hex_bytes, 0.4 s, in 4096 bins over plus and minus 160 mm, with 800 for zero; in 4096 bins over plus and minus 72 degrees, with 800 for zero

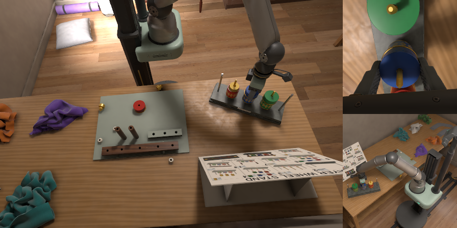R 300 726 482, 1 100 0, -41 0 -91, 55. Base. Camera 833, -6 88 47, 100 6 0

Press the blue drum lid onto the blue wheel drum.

8047FF7FC800800800998800800800
